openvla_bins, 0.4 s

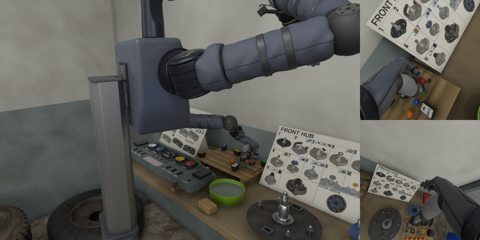R 389 -189 841, 3 96 27, 91 -13 39, 96, tips 15 -12 123, 21 106 124, 4 106 125, -13 107 122, -28 104 102. L 345 198 1252, 3 96 27, -99 7 -14, 6, tips 15 -33 124, 15 -62 125, 6 -44 64, -10 -41 57, -22 -41 52. Base. Camera 1492, -3 -96 -27

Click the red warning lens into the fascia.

128 128 128 128 128 128 255 128 128 128 128 128 128 128 128 128 128 128 128 128 128 128 51 112 151 128 149 134 0 128 128 128 128 128 128 128 127 127 127 126 127 128 128 128 128 128 128
